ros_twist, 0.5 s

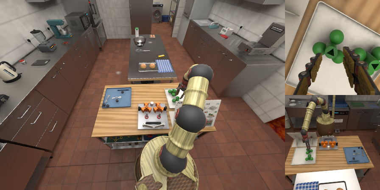R 482 -503 940, 1 0 -100, 99 14 0, 49. Base. Camera 47 153 1792, 57 -26 -78, -42 -91 0

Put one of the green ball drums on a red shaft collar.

twist: {linear: {x: -0.006, y: 0.000, z: -0.070}, angular: {x: 0.00, y: 0.00, z: 0.04}}
gripper: {position: 0.049}
cmd_vel: {linear: {x: 0.000, y: 0.000}, angular: {z: 0.000}}
